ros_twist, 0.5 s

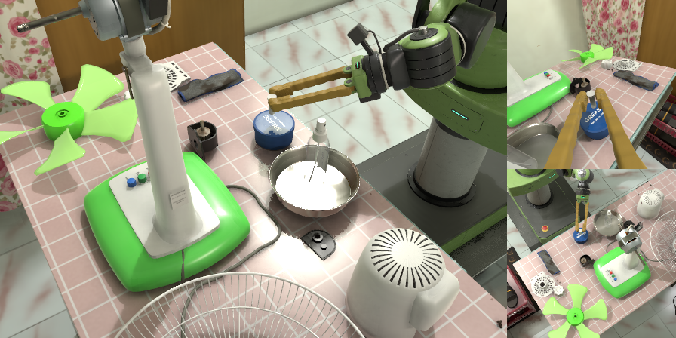R 605 -16 97, 73 -57 -38, -60 -80 4, 14. Camera 1014 554 643, -37 -59 -72, -85 53 0

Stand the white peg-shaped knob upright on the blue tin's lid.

twist: {linear: {x: -0.007, y: 0.007, z: -0.005}, angular: {x: -0.03, y: -0.05, z: 0.00}}
gripper: {position: 0.000}
